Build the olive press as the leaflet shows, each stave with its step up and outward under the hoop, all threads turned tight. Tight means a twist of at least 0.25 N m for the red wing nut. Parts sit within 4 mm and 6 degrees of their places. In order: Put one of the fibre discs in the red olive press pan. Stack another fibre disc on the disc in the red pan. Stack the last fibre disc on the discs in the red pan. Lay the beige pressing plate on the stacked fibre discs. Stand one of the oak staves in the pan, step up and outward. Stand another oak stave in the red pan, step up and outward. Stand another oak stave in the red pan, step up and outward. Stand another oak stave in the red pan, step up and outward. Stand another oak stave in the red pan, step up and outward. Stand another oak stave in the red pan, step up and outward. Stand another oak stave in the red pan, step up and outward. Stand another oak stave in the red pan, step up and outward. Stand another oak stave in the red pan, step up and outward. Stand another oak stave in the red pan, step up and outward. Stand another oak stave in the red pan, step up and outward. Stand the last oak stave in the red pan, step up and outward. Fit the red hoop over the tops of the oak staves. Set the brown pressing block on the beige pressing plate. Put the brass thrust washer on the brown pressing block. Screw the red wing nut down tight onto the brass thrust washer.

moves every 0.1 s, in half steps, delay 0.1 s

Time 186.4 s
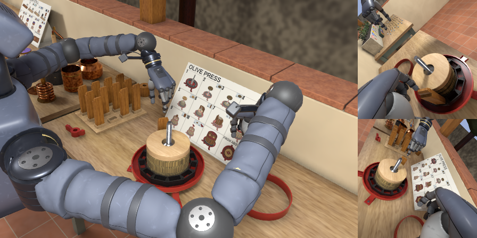C533 R550627415500600500474500597049t515503625i515590625m506544575r490540566l478539560e517606332 L492646493500600501433499574040t515492624i515417626m507456569r490460562l478460556e408615534

L455498572500394500500m500500504r500500502l500500502
L454506574500392500500r500500502
L454510576500392498500r500500502
L453514577500392498500r500500502
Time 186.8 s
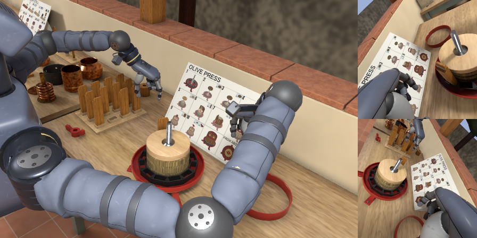C533 R550626415500600500474500597049t515503625i515590625m506544575r490540566l478539560e517605332 L484646507499600500401499515039t515491625i515416626m507456574r490460564l479460559e386611539

L453516579500392500500
L455518580500392500500
L454520582500392500500
L452520581500392502500
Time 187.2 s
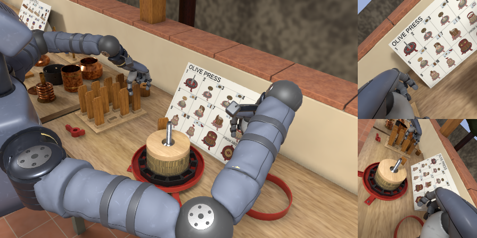C533 R550626415500600500474500597049t515503625i515590625m506544575r490540566l478539560e517605332 L472650526501600500426501433039t515491625i515416626m506456574r490460566l479460559e378611540

L450520581500392502500e525502500
L451520579500392502500e531498499
L451520579501394502500e533504497
Re500502500 L454520576499396504500e533490497
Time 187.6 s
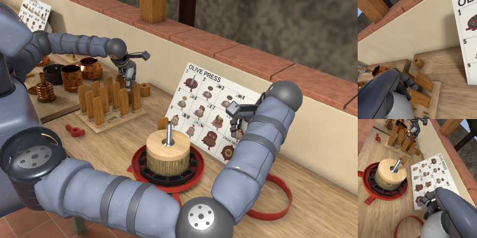C533 R550626415500600500474500597049t515503625i515590625m506544575r490540566l478539560e517605332 L462654543502600500495500400039t515491625i515416626m506456574r490460566l479460559e381611540

Re500500500 L457522570499402504500e531468497
L465518555500420502500e526458496
L472518541502440500500e519472496
L484518523502464500500e513484497
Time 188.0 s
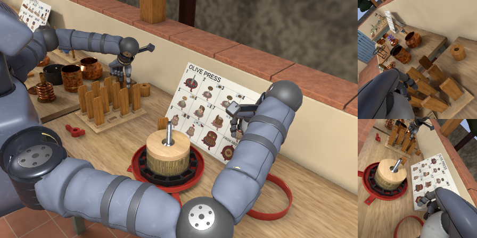C533 R550627415500600500474500597049t515503625i515590625m506544575r490540566l478539560e517606332 L454658557500600500556500417039t515491625i515416626m506456574r490460566l479460559e387606539

L494520509e511496498
L500514502e506502499
L500506500500500500500e500500500
hold
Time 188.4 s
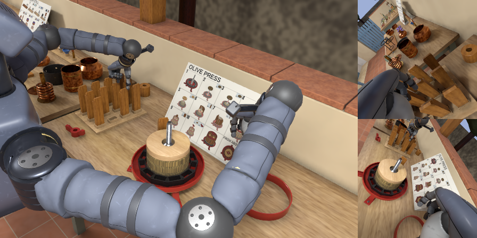C533 R550626415500600500474500597049t515503625i515590625m506544575r490540566l478539560e517606332 L452661559500600501565500424039t515491625i515416626m506456574r490460566l479460559e389605539

hold
L498510500t500497500i500503500
L498522501t500489500i500510500e504496499
L498536501t500489500i500510500e504496499
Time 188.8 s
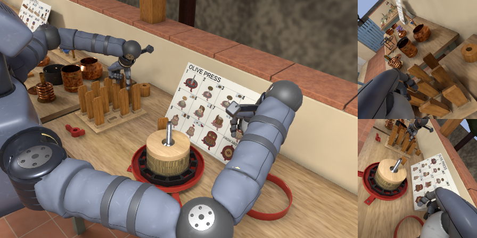C533 R550626415500600500474500597049t515503625i515590625m506544575r490540566l478539560e517606332 L452663559500600501565500424037t515489625i515418626m506456574r490460566l479460559e389605539

L500542500t500490500i500512500e506504499
L498538500t500491500i501514500
L498528500t500490500i501514500
L500516500t500490500i500508500
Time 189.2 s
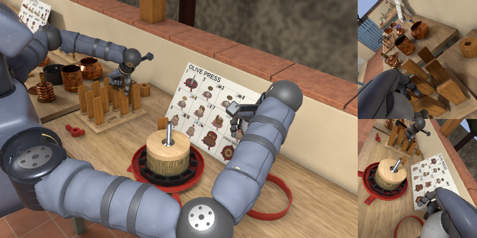C533 R550626415500600500474500597049t515503625i515590625m506544575r490540566l478539560e517606332 L452671559500600501565500424016t515476625i515434626m507456574r490460566l479460559e390605538

Lt500494500i500504499
Lt500496499i501508498m500500499r500500499
Lt501492497i502513496m500500497r500500497l500500498
Lt501488496i502515495l501500497
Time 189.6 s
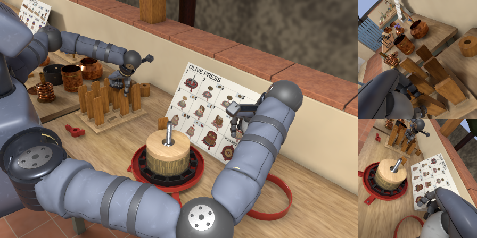C533 R550626415500600500474500597049t515503625i515590625m506544575r490540566l478539560e517606332 L452672559500600501565500424007t515470625i516441625m507456574r490460565l479460559e390606538

L498496500i502512496m500500497r500500497
L498484500t501487496i502512496m500500497r500500497l501499498
L500472498m500500497r500500497l500500498
L506466493500502500500m500500497r500500497l500500498
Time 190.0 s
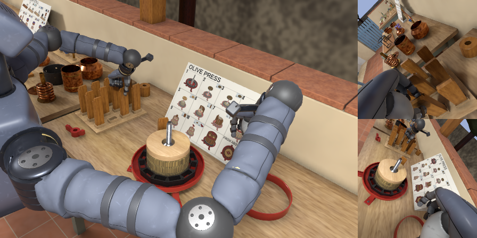C533 R550626415500600500474500597049t515503625i515590625m506544575r490540566l478539560e517606332 L452670559500600501565500424006t515470624i516442625m507456570r490460562l479460556e390606538

L514464485500510500500
L532468466500524500500i502513496m500500497r500499497l500499498
L553472447500536500500
L574474427500548502500e546480488
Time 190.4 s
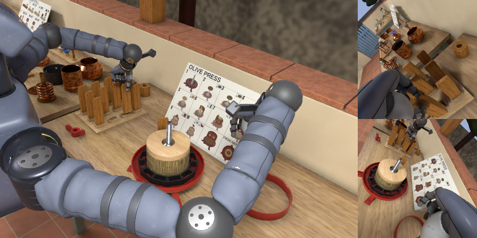C533 R550626415500600500474500597049t515503625i515590625m506544575r490540566l478539560e517606332 L455664556500600501558500419006t515470624i516442625m507456567r490460559l479460554e391603538

L591474416500556502500m500500497r500499498l500499498e559476483
L598476412500560500500e562478480
L600478412500562500500e561482477
L598478414500560500500m500499499r499498499e562482473
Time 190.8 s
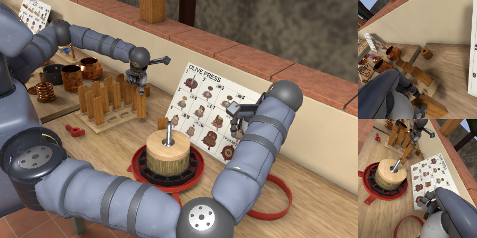C533 R550626415500600500474500597049t515503625i515590625m506544575r490540566l478539560e517606332 L476658536499600501517501401006t515470624i516442626m507456564r490459556l478458551e402599535

L600476414500560498500
L598478412500560498500
L595480409500562500500
L592480406498564500500
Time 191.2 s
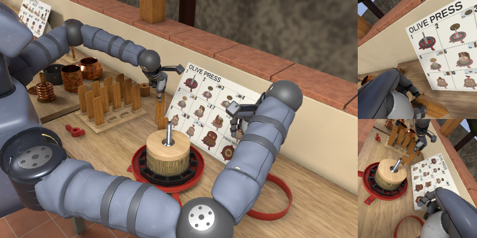C533 R550626415500600500474500597049t515503625i515590625m506544575r490540566l478539560e517606332 L497654518500600502472501404006t515470624i516442626m507455563r490457556l478458551e416596528

L588480403499564498500
L582482396500566498500
L575486390500568498500e545502465
L565492388499570498500e541502466
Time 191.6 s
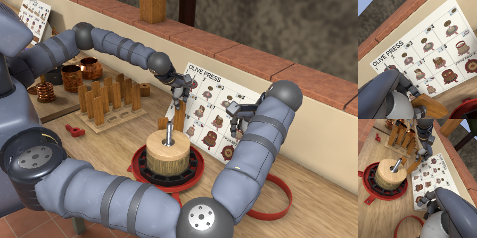C533 R550626415500600500474500597049t515503625i515590625m506544575r490540566l478539560e517606332 L515650496500600502431501428006t515470624i516442626m507455563r490457556l478458551e427596521

L552496389499568498500e536506469
L535504403498558500500e528512476
L520510424498546500500e521512482
L506516454498528500500
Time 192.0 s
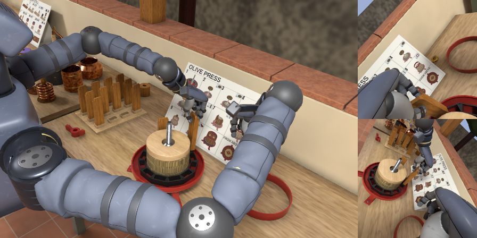C533 R550626415500600500474500597049t515503625i515590625m506544575r490540566l478539560e517606332 L526649474501600501406501467006t515470624i516442626m507455563r490457556l478458551e436597514

L497518479499512498500
L494512492
L496504499
L500500502500500500500
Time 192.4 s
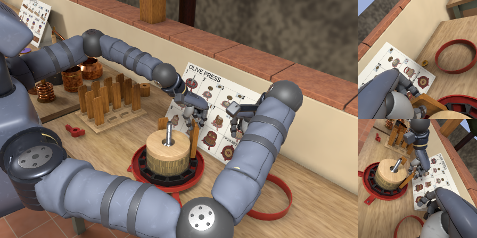C533 R550626415500600500474500597049t515503625i515590625m506544575r490540566l478539560e517606332 L525652469502600501403502475006t515470624i516442626m507455563r490457556l478458551e437599513

hold
L500500500
hold
L498502500501498496500
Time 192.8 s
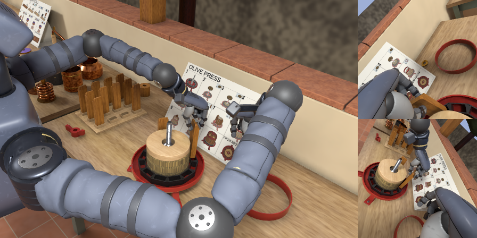C533 R550626415500600500474500597049t515503625i515590625m506544575r490540566l478539560e517606332 L526653469502600501403502476006t515470624i516442626m507455563r490457556l478458551e437600513

L499504498502498490500
L500506498502498492500
L500506500
L500512500
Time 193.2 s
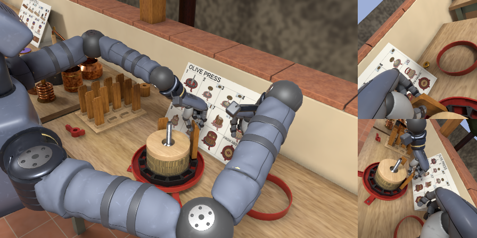C533 R550626415500600500474500597049t515503625i515590625m506544575r490540566l478539560e517606332 L526654469506600502404506474006t515470624i516442626m507455563r490457556l478458551e436600514

L500518500
Lt502488497
L498504500
hold
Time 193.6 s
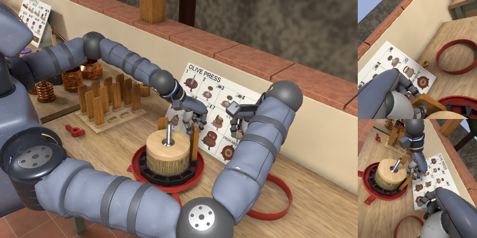C533 R550626415500600500474500597049t515503625i515590625m506544575r490540566l478539560e517606332 L526656469506600502404506474006t515470624i516442626m507455563r490457556l478458551e437602514

hold
L500518500t501490498i501510497
L500530500t500497499i500503499
L500512500t500501500i500499500
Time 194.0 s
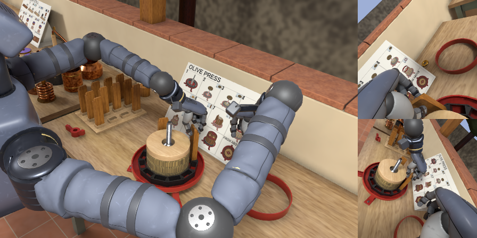C533 R550626415500600500474500597049t515503625i515590625m506544575r490540566l478539560e517606332 L526659469506600502404506474007t516470624i516442626m507455563r490457556l478458551e437603514

L500480500t500502500i500498500
L498456500t500503500i500497500
L497450503500498500500t500504500i499496500e496470499
L494462517500490500500t500511500i499486500m500502503r500502504l501502502e491472504
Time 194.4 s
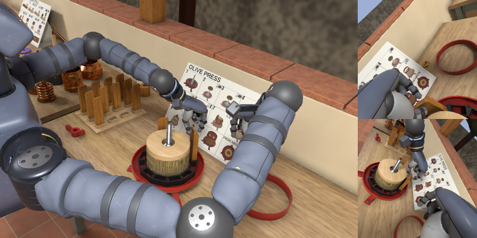C533 R550626415500600500474500597049t515503625i515590625m506544575r490540566l478539560e517606332 L526654469506600502404507474011t515473624i516439626m507455563r490457556l478458551e436602514

L488478536500480500500t500518500i500479499m500501503r500501504l500501503
L476490560500466502500t500516500i500480499m499501507r500502507l501502506
L466494585500454502500t500509500m499501507
L457498605500442502500m500500507r500500504l500500503e465490529
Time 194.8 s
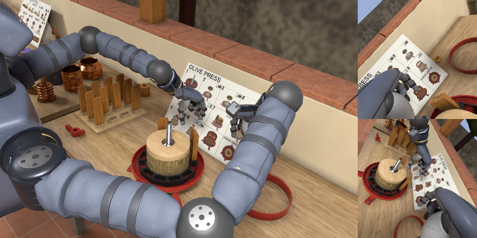C533 R550626415500600500474500597049t515503625i515590625m506544575r490540566l478539560e517606332 L522650478505600503410506456038t515490624i515418625m506456568r490459561l478460556e433598516

L449502615500436502500i500499500r500500502l500500502e463488528
L442504618500432502500r500500502l500500502e460494530
L438506617500432502500m500500501e460502530
L434510616500434502500r500500502e461504528
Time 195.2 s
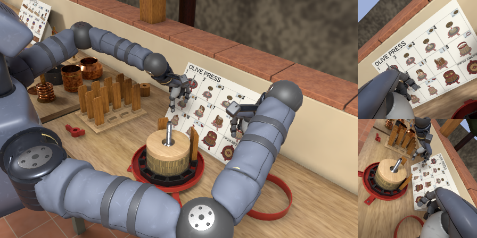C533 R550626415500600500474500597049t515503625i515590625m506544575r490540566l478539560e517606332 L511650503503600503440505420040t515491624i515416625m507456573r490459565l478461559e425596522

L432512616498436501500e459506527
L429512613498436501500e459508525
L425512610498436501500e457510525
L422512607500436502500e460508522
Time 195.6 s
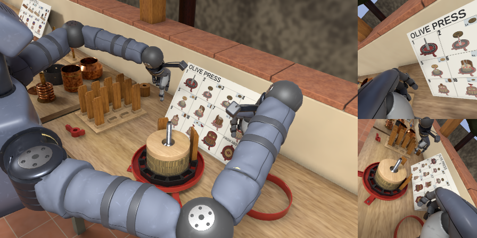C533 R550626415500600500474500597049t515503625i515590625m506544575r490540566l478539560e517606332 L498652524501600503478503402040t515491624i515416625m506456574r490459566l478461559e416598528

L422512607500438502500
L422512605498438501500
L423512603498438500500
L426514598500442500500e471508512
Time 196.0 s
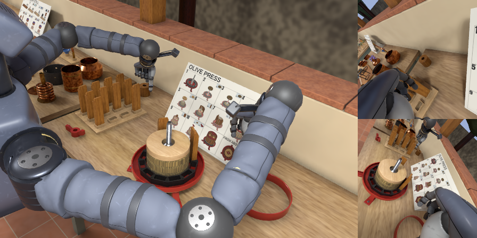C533 R550626415500600500474500597049t515503625i515590625m506544575r490540566l478539560e517606332 L481655547500600501525501403040t515491624i515416625m506456574r490459566l478461559e407600533

L432516591500448500500
L448514572500458500500
L464516549500470500500
R500500500 L480518526500484500500
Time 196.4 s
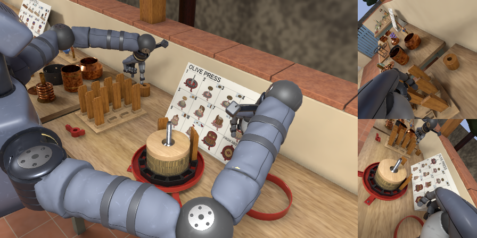C533 R550626415500600500474500597049t515503625i515590625m506544575r490540566l478539560e517606332 L466658567500600500562500421040t515491624i515416625m506456574r490459566l478461559e402603535

L492520508500494500500
L500512502
hold
hold
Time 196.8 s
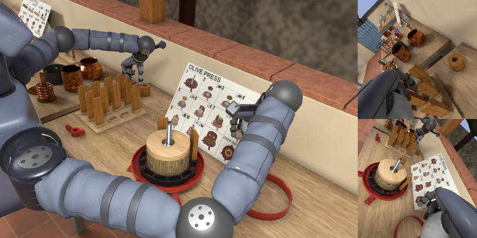C533 R550626415500600500474500597049t515503625i515590625m506544575r490540566l478539560e517606332 L464661570500600500565500424040t515491624i515416625m506456574r490459566l478461559e402605536

L500500498
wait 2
L498512500t500492500i500509500
L498524500t500489500i500513500
L498536501t500489500i500512500
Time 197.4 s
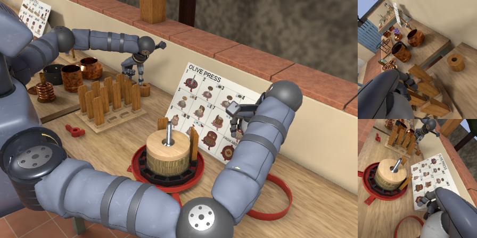C533 R550626415500600500474500597049t515503625i515590625m506544575r490540566l478539560e517606332 L465662570500600500565500424040t515491625i515416625m506456574r490459566l478461559e402606536

L500542502t500490500i500512500
L500538500t499491500i500511500
L500528500t500490500i501511500
L500514500t500489500i500505500
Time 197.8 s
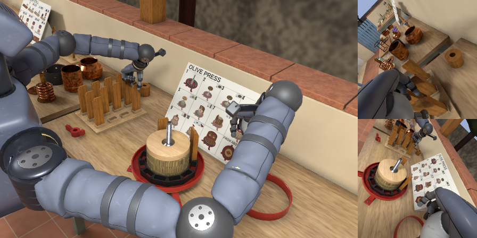C533 R550626415500600500474500597049t515503625i515590625m506544575r490540566l478539560e517606332 L464670570500600500565500424017t515477625i515433625m507456574r490459566l478461559e402610536

Lt500495500i500505500
Li500503500
L500498500t500497498i501506498r500500499
L500486500t501491497i502509497m500500497r500500497l501500498e498488500
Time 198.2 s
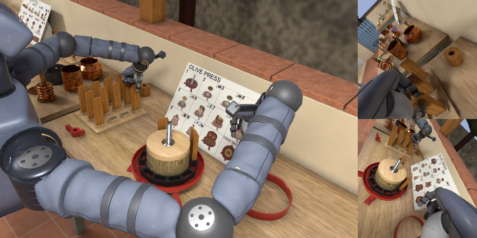C533 R550626415500600500474500597049t515503625i515590625m506544575r490540566l478539560e517606332 L464672570500600500565500424007t515470625i515439626m507456574r490459566l478461559e403610536

L500472498t501487496i502512496e500482500
L502466492500502500500m500500497r500500497l501500497e500480500
L508466481500506500500t501487496m500500497r500500497
L522470458500514500500m500500497l501500498
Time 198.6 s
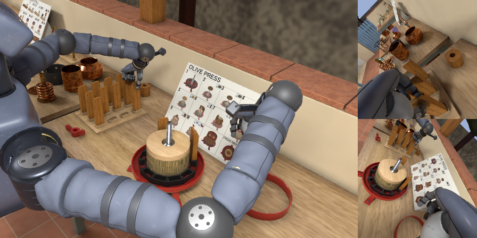C533 R550626415500600500474500597049t515503625i515590625m506544575r490540566l478539560e517606332 L465668569500600500565500424005t515469624i516441625m507456571r490459563l479461557e402608536

L538474433500524500500m500500497r500500497l500500498
L554478408502532500500
L568478393502538500500i502512496m500500497r500499497l500500498e543486483
L576478386500540502500e551480477
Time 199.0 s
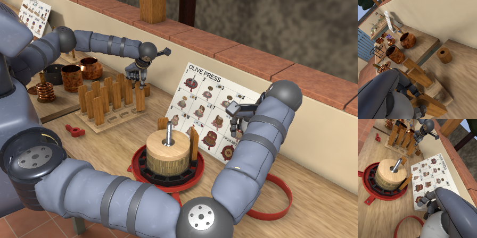C533 R550626415500600500474500597049t515503625i515590625m506544575r490540566l478539560e517606332 L472662556500600501552500414005t515468624i516441625m507456568r490460560l479460555e405605535

L575478388500540502500m500500497r500499497l500499498e560482471
L575480388500540500500e561486467
L575478388500540500500t502488497m500499498r500499498l500499498e564486462
L571476387500540500500e561484459
